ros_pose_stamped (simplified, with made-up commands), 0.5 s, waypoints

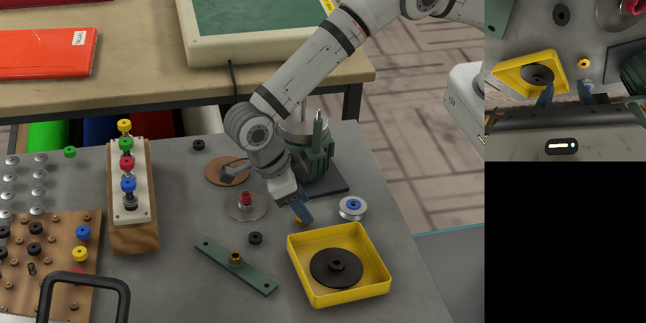R 604 242 88, -47 6 -88, -12 -99 0, 45. Base. Camera 920 1184 1020, -16 -75 -64, -98 21 0
pose: {position: {x: 0.6041, y: 0.2422, z: 0.0876}, orientation: {x: -0.969, y: 0.056, z: 0.242, w: 0.016}}
gripper: {position: 0.0451}
base: {forward: 0.0000, left: 0.0000, turn_left: 0.000}

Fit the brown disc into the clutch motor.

pose: {position: {x: 0.6830, y: 0.0662, z: 0.0707}, orientation: {x: -0.941, y: 0.235, z: 0.235, w: 0.060}}
